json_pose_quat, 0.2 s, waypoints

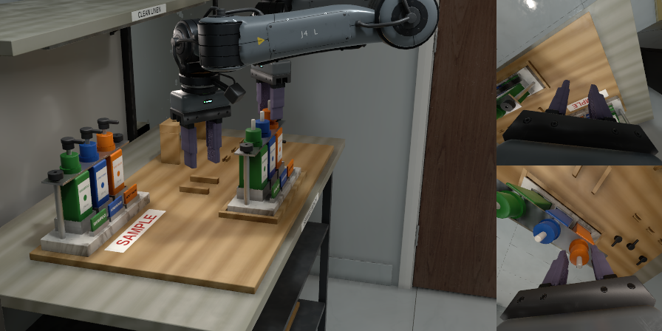R 238 -95 192, 0 0 -100, 73 -68 0, 44. L 262 273 201, 0 0 -100, 62 79 0, 37. Base. Camera -142 1289 580, 28 -90 -34, -95 -30 0
{"right": {"position": [0.238, -0.095, 0.192], "rotation": [0.001, 0.917, 0.399, -0.002], "gripper": 0.044}, "left": {"position": [0.262, 0.273, 0.201], "rotation": [0.001, -0.327, -0.945, 0.000], "gripper": 0.037}, "base": [0.000, 0.000, 0.000]}

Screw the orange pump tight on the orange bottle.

{"right": {"rotation": [0.001, 0.879, 0.478, -0.002]}}
